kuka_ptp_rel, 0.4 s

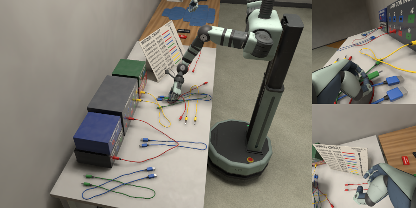R joints 165 29 -20 98 -21 -52 44, 480 -312 1158, -11 84 -53, 65 -35 -68, 14, tips 14 20 90, 14 58 91, 5 37 62, -8 34 56. L joints 100 -9 9 80 56 -11 117, 537 292 826, 46 19 -86, 37 -93 -1, 0, tips 14 -30 90, 16 -44 92, 5 -37 54, -9 -35 49. Torso joints 764. Base. Camera 339 1552 1867, 17 -74 -65, -98 -21 -1

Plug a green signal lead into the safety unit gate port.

R: PTP_REL {A1 -0.03, A2 0.03, A3 0.01, A4 -0.06, A5 -0.01, A6 -0.03, A7 0.00}
L: PTP_REL {A1 6.55, A2 0.72, A3 1.73, A4 5.46, A5 0.89, A6 -0.89, A7 -0.67}
